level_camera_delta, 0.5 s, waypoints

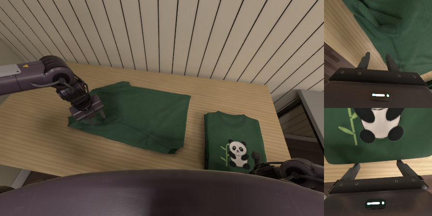R 336 680 36, 0 100 0, 99 0 -17, 110. L -298 557 288, 0 100 0, 79 0 62, 47. Base. Head 0 58. Camera 738, 0 85 53, 100 0 0

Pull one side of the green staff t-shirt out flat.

R496490487501498500500 L505501507500493500500 B500500500 E499500
